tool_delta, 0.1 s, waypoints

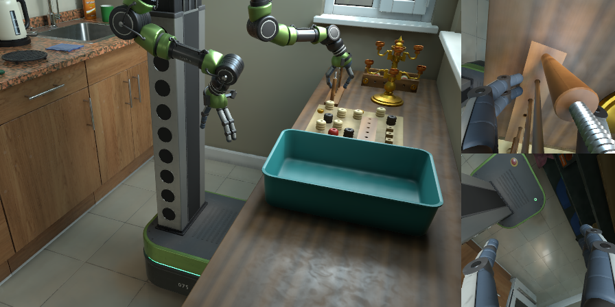R -31 573 1266, 4 100 -2, 68 -5 -73, 126, tips 0 -75 146, 12 74 147, -12 74 147. L 516 576 1824, 1 100 1, 99 -1 -13, 48, tips 0 33 146, 12 -32 147, -12 -32 146. Base. Camera 1376, 1 46 89, 100 -3 0

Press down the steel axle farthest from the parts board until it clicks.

R503500500500500500500 L490502470502499500500t500500500i500500500m500500500 B501500500
